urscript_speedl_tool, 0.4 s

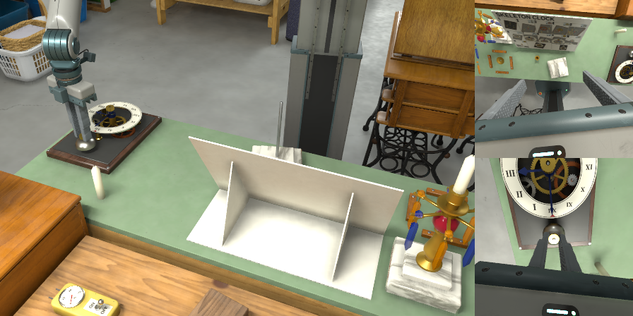R -414 710 1023, 1 100 0, 83 -1 -56, 23. L 117 254 861, 0 100 0, -99 0 17, 128. Base. Camera 788, 1 61 79, 100 -1 0

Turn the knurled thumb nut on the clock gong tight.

speedl(in_tool([0.000, 0.000, 0.000, 0.00, -0.01, 2.07]), a=5) # right
rq_move(222) # right
speedl(in_tool([0.000, 0.000, 0.000, 0.00, 0.00, 0.00]), a=5) # left
rq_move(0) # left
set_base([0.000, 0.000, 0.000])
